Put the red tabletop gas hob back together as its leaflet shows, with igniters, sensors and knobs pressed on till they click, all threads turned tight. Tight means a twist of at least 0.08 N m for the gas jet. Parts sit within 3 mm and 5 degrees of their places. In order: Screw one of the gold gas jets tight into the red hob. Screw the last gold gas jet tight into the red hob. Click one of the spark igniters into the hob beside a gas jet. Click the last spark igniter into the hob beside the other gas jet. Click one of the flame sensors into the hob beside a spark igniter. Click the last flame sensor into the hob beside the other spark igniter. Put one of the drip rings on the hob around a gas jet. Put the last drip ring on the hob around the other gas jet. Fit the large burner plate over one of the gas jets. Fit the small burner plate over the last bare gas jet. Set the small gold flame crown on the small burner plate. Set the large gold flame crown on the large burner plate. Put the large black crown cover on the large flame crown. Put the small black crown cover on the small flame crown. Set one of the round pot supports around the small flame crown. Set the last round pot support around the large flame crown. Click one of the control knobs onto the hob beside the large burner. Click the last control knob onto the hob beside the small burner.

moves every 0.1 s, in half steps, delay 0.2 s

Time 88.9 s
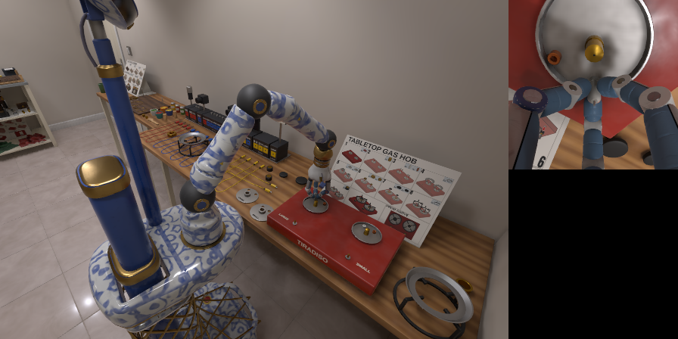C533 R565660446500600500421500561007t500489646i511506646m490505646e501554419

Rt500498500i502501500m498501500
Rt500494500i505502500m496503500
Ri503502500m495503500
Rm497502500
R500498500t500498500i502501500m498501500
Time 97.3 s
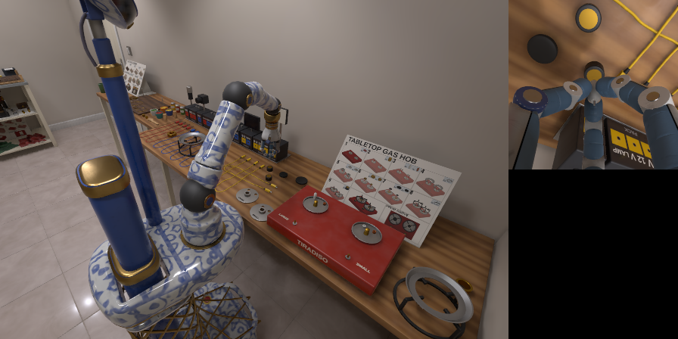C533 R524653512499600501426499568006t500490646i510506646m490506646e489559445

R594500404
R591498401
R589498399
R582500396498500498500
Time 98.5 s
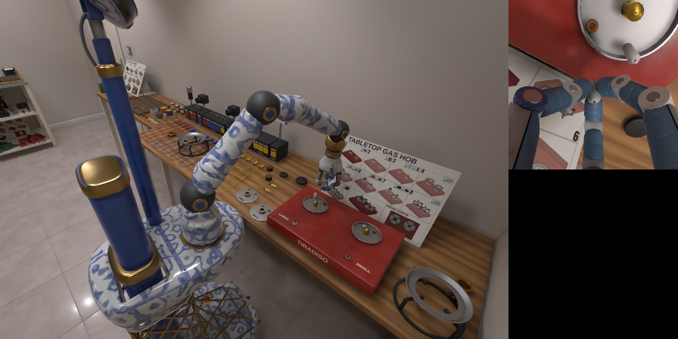C533 R578653447500600501426499567006t500490646i510506646m490506646e508559418

R568500390
R561500399
R552500412
R539500434
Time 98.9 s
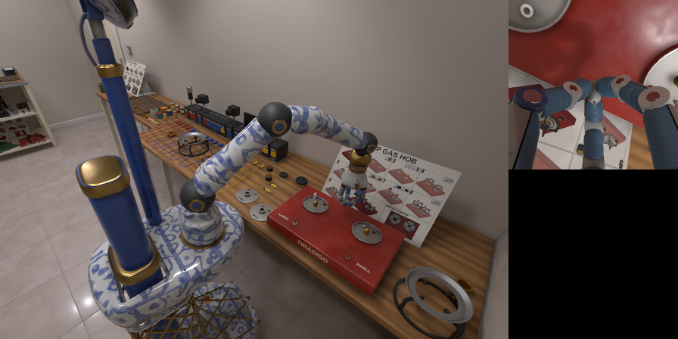C533 R592653424499600501426499567006t500490646i510505646m490506646e517564408

R528500454
R517498473
R508498487
R503498495498502498500
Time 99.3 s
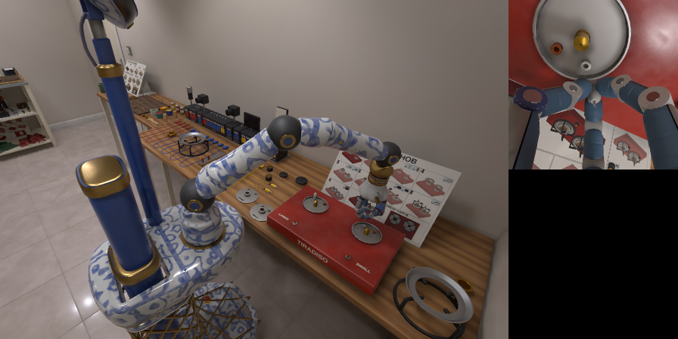C533 R601653409499600501426499568006t500490646i510505646m490506646e523570402

hold
hold
R500500500
R500502500
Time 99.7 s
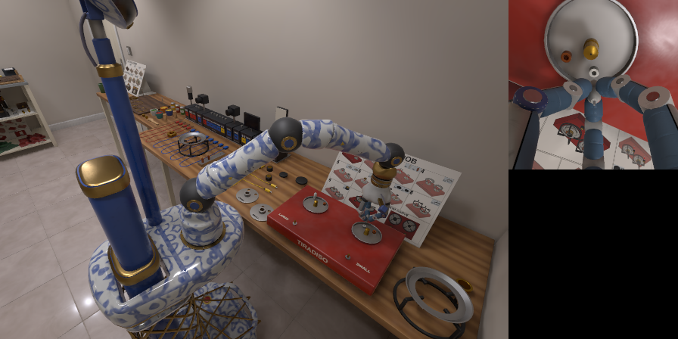C533 R603653407500600500427500568006t500490646i510505646m490506646e523571402

R500514502
R500526502
R500526502e505508507
R500520500
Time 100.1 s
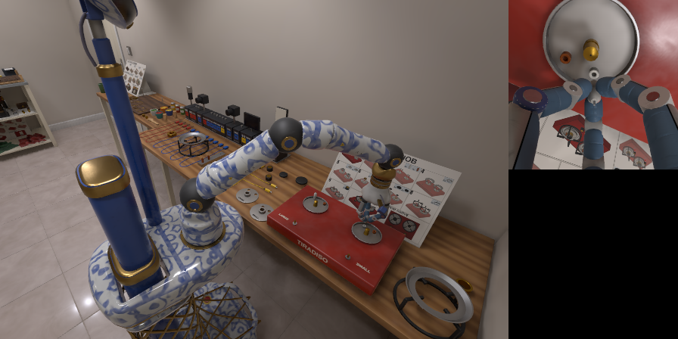C533 R603655407500600500427500568006t500490646i510505646m490506646e523571402

R500514500
R500514500
R500514500t500511494i484493491m515490490
R500514500
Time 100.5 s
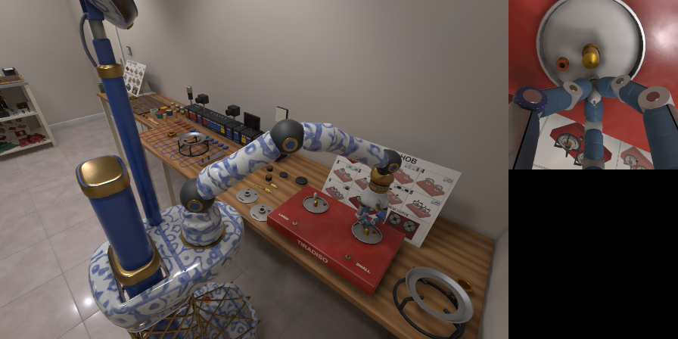C533 R603659407500600500427500568006t500490646i510505646m490506646e524573403

R500518500
R500522500
R500522500
Rt500511494i485492491m515491491
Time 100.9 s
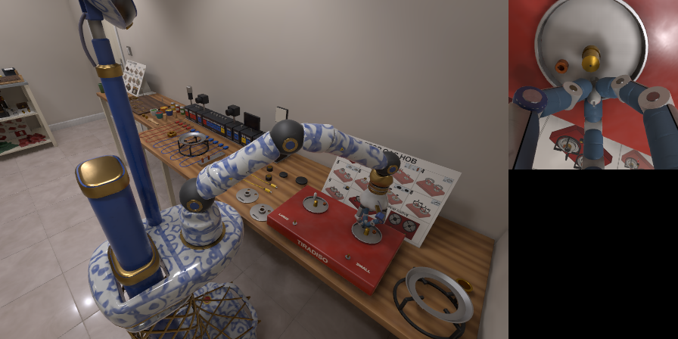C533 R603660407501600500427501568006t500490646i510506645m490506645e525573403

R500506500
R500492500
R500492500
hold
